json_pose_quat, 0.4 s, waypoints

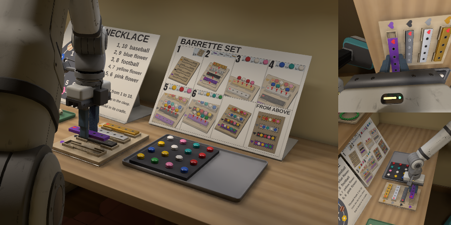R 383 476 65, 0 0 -100, 91 42 0, 23. Camera -9 -343 419, 58 75 -31, 80 -59 8
{"arm": {"position": [0.383, 0.476, 0.065], "rotation": [0.001, 0.537, 0.844, -0.001], "gripper": 0.023}}

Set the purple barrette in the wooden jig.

{"arm": {"position": [0.373, 0.483, 0.050], "rotation": [-0.005, 0.540, 0.841, -0.004], "gripper": 0.000}}
